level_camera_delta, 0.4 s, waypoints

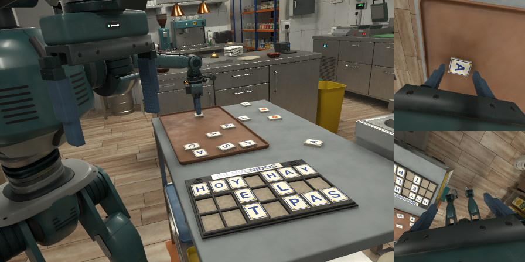R -109 102 337, 0 100 0, -59 0 -81, 110. L -32 367 1229, -1 100 1, 14 1 -99, 65. Base. Camera 404, -3 36 93, 100 9 0

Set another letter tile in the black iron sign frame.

R500500500 L501516499500501500500 B500500500
